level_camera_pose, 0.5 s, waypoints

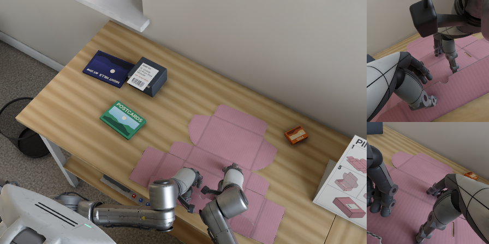R 171 1305 497, -20 97 13, 43 -3 90, 99, tips 9 -6 134, 25 106 137, 7 112 134, -10 111 131. L 68 1273 458, 18 98 -5, -44 3 -90, 38, tips 14 -23 134, 25 -77 135, 7 -76 135, -11 -77 132. Base. Camera 1323, 2 87 50, 100 -3 0
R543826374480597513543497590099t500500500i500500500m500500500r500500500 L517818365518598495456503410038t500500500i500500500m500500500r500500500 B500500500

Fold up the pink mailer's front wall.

R542829374478597510543500590082t500509502i500498500m499494501 L512818354518598491453500412026t502489498i500501500
